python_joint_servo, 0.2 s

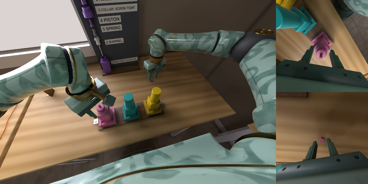R joints 98 41 -98 97 -122 98 12, 516 -202 38, -1 1 -100, 25 -97 -1, 33. L joints 83 27 -69 131 141 -140 -169, 340 84 113, 1 -1 -100, -59 81 -1, 53. Torso joints 281. Base. Camera 159 -18 444, 55 -14 -82, -25 -97 0
right.servo_j([1.718, 0.713, -1.703, 1.694, -2.121, 1.712, 0.213])
right.gripper.move(0.033)
left.servo_j([1.456, 0.471, -1.209, 2.291, 2.454, -2.439, -2.947])
left.gripper.move(0.053)
torso.move(0.281)
base.move(0.000, 0.000, 0.000)

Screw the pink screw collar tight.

right.servo_j([1.692, 0.707, -1.706, 1.685, -2.132, 1.686, 0.224])
left.servo_j([1.454, 0.470, -1.209, 2.291, 2.456, -2.442, -2.952])
